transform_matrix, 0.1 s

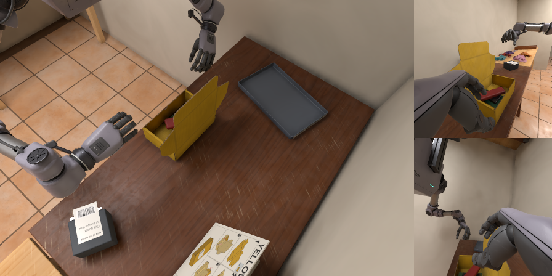R 359 -232 1097, -32 73 -60, 35 68 64, 40, tips 15 19 125, 23 75 126, 5 74 125, -13 74 122, -34 75 109. L 291 187 972, -16 -54 -82, -79 58 -22, 49, tips 15 -15 125, 23 -79 126, 5 -78 125, -14 -79 122, -35 -79 110. Base. Camera 797 -416 1769, -27 40 -87, 78 62 5
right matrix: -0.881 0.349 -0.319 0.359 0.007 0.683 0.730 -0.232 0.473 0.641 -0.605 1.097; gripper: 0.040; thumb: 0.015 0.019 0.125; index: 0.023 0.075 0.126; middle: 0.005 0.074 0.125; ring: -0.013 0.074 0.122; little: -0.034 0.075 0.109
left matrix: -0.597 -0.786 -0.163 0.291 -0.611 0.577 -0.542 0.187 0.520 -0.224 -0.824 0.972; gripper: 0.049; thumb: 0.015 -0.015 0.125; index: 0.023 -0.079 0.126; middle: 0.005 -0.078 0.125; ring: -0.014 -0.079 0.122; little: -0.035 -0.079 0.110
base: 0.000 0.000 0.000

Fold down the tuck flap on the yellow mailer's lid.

right matrix: -0.860 0.394 -0.324 0.387 0.019 0.660 0.751 -0.222 0.510 0.639 -0.576 1.101; little: -0.034 0.076 0.109
left matrix: -0.636 -0.744 -0.203 0.329 -0.510 0.603 -0.613 0.179 0.578 -0.286 -0.764 1.001; gripper: 0.043; thumb: 0.015 -0.018 0.125; index: 0.023 -0.074 0.126; middle: 0.005 -0.074 0.125; ring: -0.014 -0.075 0.122; little: -0.034 -0.076 0.110
